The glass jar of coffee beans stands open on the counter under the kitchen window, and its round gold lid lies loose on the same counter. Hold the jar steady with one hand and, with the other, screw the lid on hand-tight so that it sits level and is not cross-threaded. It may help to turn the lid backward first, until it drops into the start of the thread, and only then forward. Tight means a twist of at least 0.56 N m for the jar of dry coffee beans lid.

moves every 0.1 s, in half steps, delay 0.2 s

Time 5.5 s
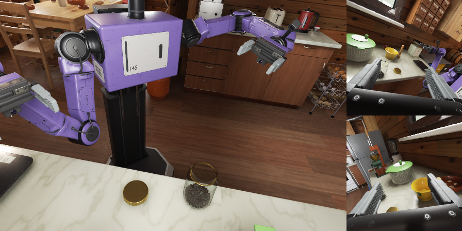C538 R436566319580507440440505420094e427633382 L563555388432507427428476565094e587554511

hold
R506508502495496507500 L497502497
R514520503491490518500 L493508491501498498500
R530540506483482536500 L483518481504494495500
R543562509472474554500 L474530471507490492500
R560582511465466568500 L464540459509486488500
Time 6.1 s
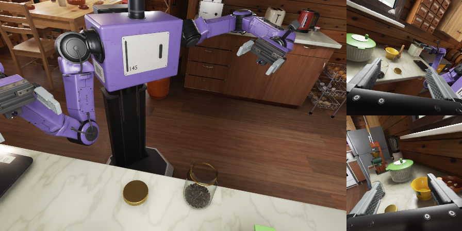C538 R438569320582512443444495418094e424634383 L562557387433508426427477564094e587553510

R566594511461464577500 L457548448509484486500
R574596508463466578500 L451556442510482484500
R575594504469470574500 L449560437512482485500
R566578500478476560500 L453556442512482485500
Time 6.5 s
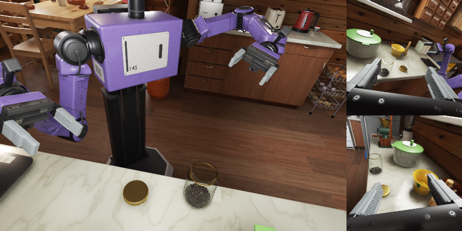C538 R450584321581537455472457414094e410635390 L555564379440517422420479556094e587548505

R547554500488486545500 L460548451509484488500
R524536494493494531500e394454483 L468542461508486490500
R521526495496496524500e319400477 L471538464506488489500
R529528498501496522500e278332462 L469538463508488490500
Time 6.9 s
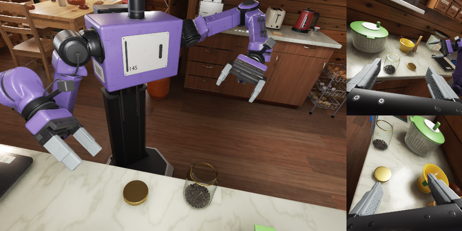C538 R459596321571557458496444417094e397632389 L547574369450526418414482547094e588542496

R539528504508494520500e317300442 L464540459507486488500
R545532504511492523500e385294424 L463548455509484488500
R551536501515492529500e442284407 L465554449509484486500
R554540498521490535500e491272395 L465560445511482487500
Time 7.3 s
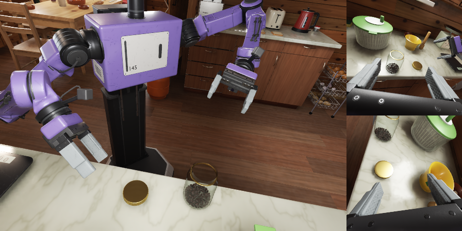C538 R464601321563567462507446416094e365601379 L541581362458533415409487539094e587538486

R553542500527490542500e542260390 L463562444512482485500
R551542501530488547500e590282399 L461562443510482484500
R549542505531484554500e627326408 L466562447510482484500
R550540510529482560500e650382416 L473560452509482486500
